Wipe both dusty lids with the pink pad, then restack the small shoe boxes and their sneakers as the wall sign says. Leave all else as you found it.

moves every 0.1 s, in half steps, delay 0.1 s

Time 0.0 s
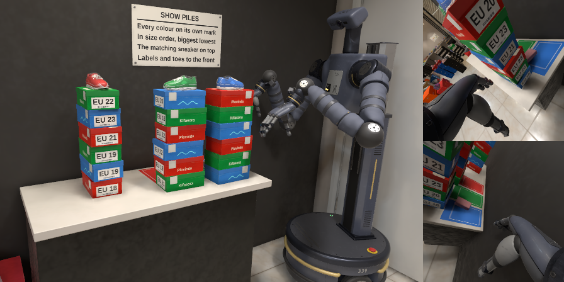C514 R551570688500600500401500483096t515488623i521606624m504606625r487607622l472604602e611585724 L569574595500600500599500517096t515512623i521394624m504394625r487393622l472396602e644563549

hold
R498510490496498499500e503500512 L494504489498504502500
R496526474491496498500e508502527 L485512470497512505500
R496544452485490497500e512502538 L475520452497522507500
R496558433481486498500e516504537 L467526440496530509500
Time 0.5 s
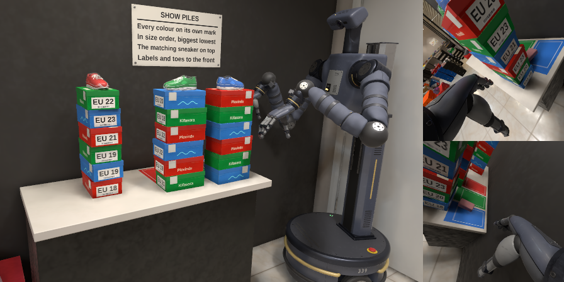C514 R551576682502600494402500479096t515488623i521606624m504606625r487607622l472604602e613585729 L566577589497600498600503508096t515512623i521394624m504394625r487393622l472396602e650561545

R499560420481482498500e523510511 L464524436496534509500
R508556412482480500500e525512491 L465522440496534511500
R519544406486476503500e510506498 L466518446496534511500
R533532405491470506500e503502493 L470514453496534511500
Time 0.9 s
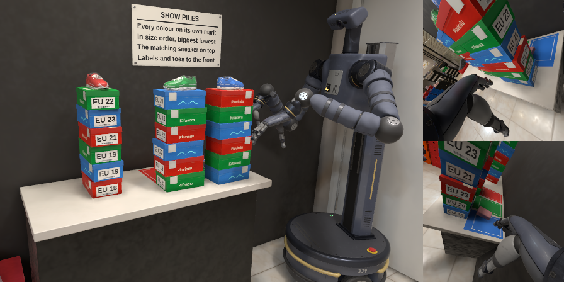C514 R553587663504598482407497464096t515488623i521606624m504606625r487607622l472604602e616586730 L558582576489599497598510481096t515512623i521394624m504394625r487393622l472396602e657555539

R545518415498468509500e500502490 L470508457496534511500
R558506426502466510500e486494503 L473506461496534511500
R565496441504466511500e485492507 L476504466496534511500
R571490458507466513500 L479502470494536511500
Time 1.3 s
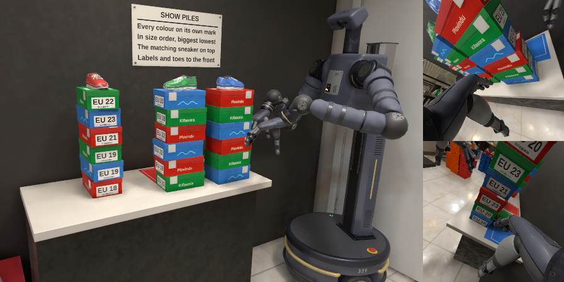C514 R565590646501599484419492442096t515488623i521606624m504606625r487607622l472604602e614586730 L551583567481598498588517456096t515512623i521394624m504394625r487393622l472396602e657551537

R578488473509466512500 L482500471494536510500
R583488486509466512500 L484500471496534509500
R586492500510466510500 L486500472496534511500
R588496512510466506500 L486498472496536511500
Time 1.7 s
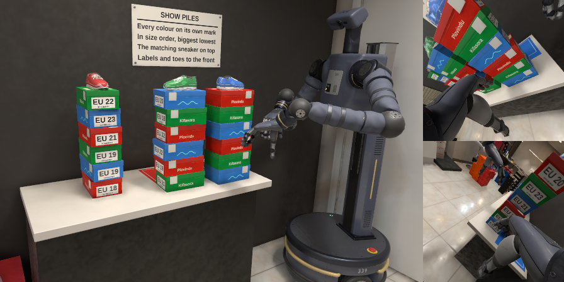C514 R583587643495599491438490422096t515488623i521606624m504606625r487607622l472604602e615586731 L547583561473596501572521434096t515512623i521394624m504394625r487393622l472396602e654551538

R579500516509472504500 L489500470494536511500
R561502518507478503500 L490500465494534511500
R537502512504486501500 L492502461496534511500
L493504459497534513500
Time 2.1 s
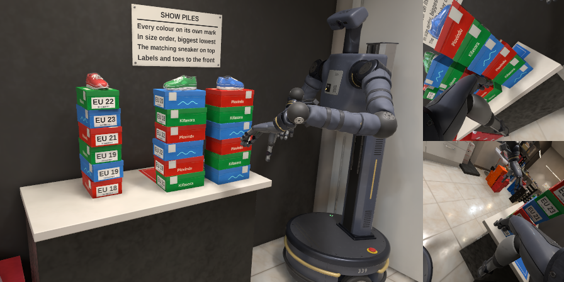C514 R596587646493600495453492412096t515488623i521606624m504606625r487607622l472604602e617586736 L545583554466594507549524417096t515512623i521394624m504394625r487393622l472396602e647552540

R502500502 L496506454497534513500
L497508447497534513500
R500500500 L498506453498528511500
L499506465498520509500
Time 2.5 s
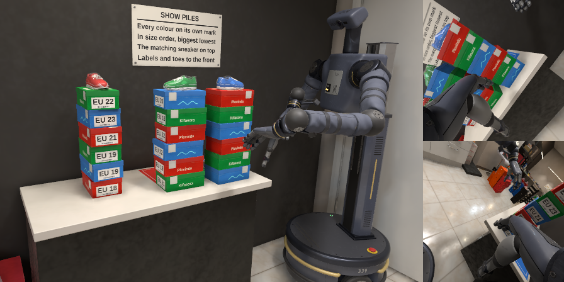C514 R597588647493600495453493412096t515488623i521606624m504606625r487607622l472604602e617586736 L544585543459590515525527407096t515512623i521394624m504394625r487393622l472396602e638550543

L499504478499512504500
hold
hold
L502502500498500500500
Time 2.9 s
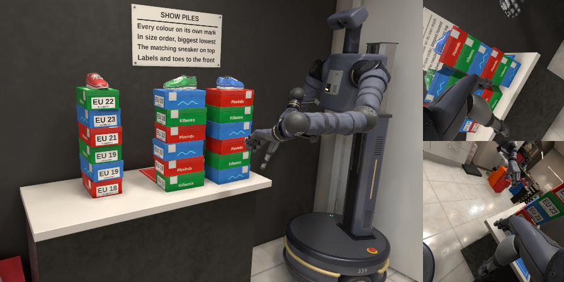C514 R597588646493600495453493412096t515488623i521606624m504606625r487607622l472604602e617586736 L544585541458589517519527406096t515512623i521394624m504394625r487393622l472396602e634548544

L502500500t500501499i500498499
Lt500508497i500491496m500495498r500498499
Lt499515492i500484491m500490494r500492495l499495497
Lt500519487i500479485m500482487r500485490l499489492
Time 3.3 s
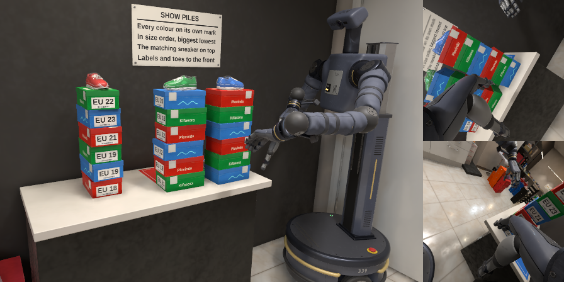C514 R597588646493600495453493412096t515488623i521606624m504606625r487607622l472604602e617586736 L544585541458589517519527406096t515520620i521388622m504389623r487390620l472395602e634548543

Lt501517487i500483488m500482486r500483488l498483485
Lt500510491i500490490
Lt500506494i500495494m500493494r500492494
Li500498497m500497498r500494495l500496495
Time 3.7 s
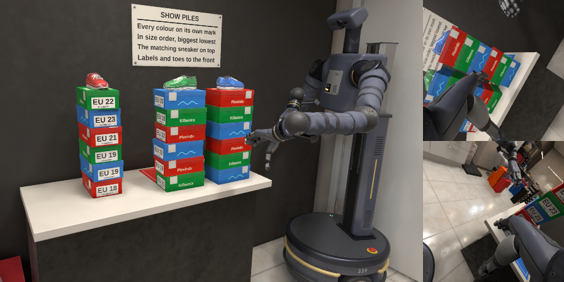C514 R597588646493600495453493412096t515488623i521606624m504606625r487607622l472604602e617586736 L544585541458589517519527406096t515536607i521371608m504371608r487372607l470379588e634548543

Ll499496495
Rt500499499i500502499
Rt500492497i500509496m500505498r500502499
Rt499485492i500518490m500514492r500509495l499505497
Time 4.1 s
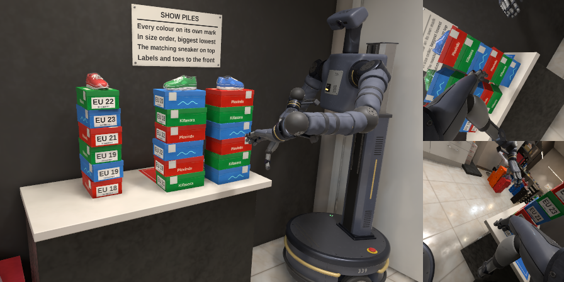C514 R597588646493600495453493412096t515484621i521609623m504609624r487608621l472605602e617586736 L544585540458589517519527406096t516536606i521370607m504370608r487369604l470377585e634548543

Rt500480487i500521486m500516489r500516490l499511492
Rt500484487i500516488m500515488r500517488l498518484
Ri500509490m500509492l499513488
Rm500508493r500507494
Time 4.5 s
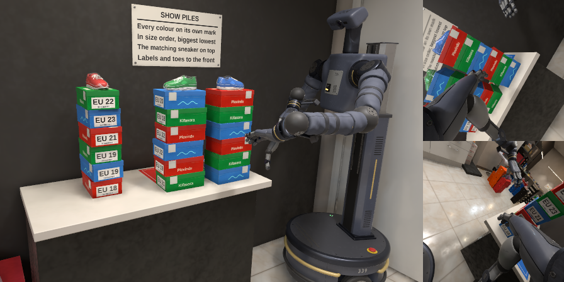C514 R597588646493600495453493412096t515465608i521627610m504626612r487625609l470621589e617586736 L544585540458589517519527406096t516536606i521370607m504370608r487369604l470377585e634548543

Rt500498498m500505496r500506495l499504495
Rt500499499
R500494500 L500494500
R500480500e496480499 L500480500e498480500
